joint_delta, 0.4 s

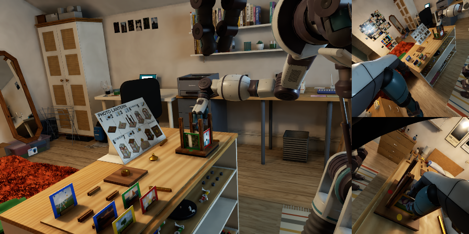R joints -3 53 24 80 96 -90 -88, 421 -668 114, 3 9 -100, 41 91 10, 0, tips 21 48 152, 33 64 154, 9 66 153. L joints 90 127 -56 135 132 -72 -32, 247 454 572, 0 1 -100, -71 70 0, 119, tips 22 14 152, 30 -130 154, 6 -130 154. Torso joints 558. Base. Camera 294 758 568, 17 -95 -25, -98 -16 -8

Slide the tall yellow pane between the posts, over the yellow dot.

R502496494493495505491501t502510496i499495498m499496498 B500500500
